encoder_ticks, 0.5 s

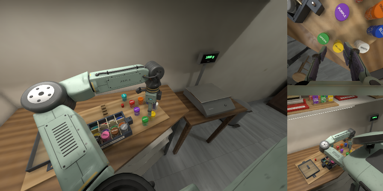R joints -26 108 79 117 -112 -91 39, 556 -244 927, 0 0 -100, 74 -67 0, 50. Torso joints 615. Base. Camera 232 -38 1354, 69 -34 -64, -44 -90 0
1756,3282,2945,3384,778,1010,2488,50,615,0,0,2048

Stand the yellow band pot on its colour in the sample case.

1782,3283,2967,3372,790,1029,2480,50,615,0,0,2048
